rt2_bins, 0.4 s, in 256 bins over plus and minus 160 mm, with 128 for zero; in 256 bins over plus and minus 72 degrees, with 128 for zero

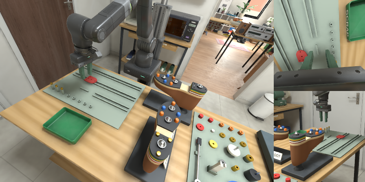R 602 -108 157, 0 -4 -100, 100 -7 0, 34. Base. Camera 982 286 541, -72 -22 -66, -42 89 15

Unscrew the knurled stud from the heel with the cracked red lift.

0 103 200 147 129 128 124 176 128 128 128
